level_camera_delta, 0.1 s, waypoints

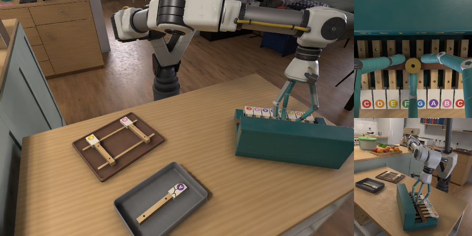R 346 462 522, -3 98 -19, -76 10 64, 32, tips 0 -23 200, 19 11 199, -19 11 200. Base. Camera 536, 0 65 76, 100 0 0

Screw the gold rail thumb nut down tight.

R500500501503419516499t500500500i500500500m500500500 B500500500
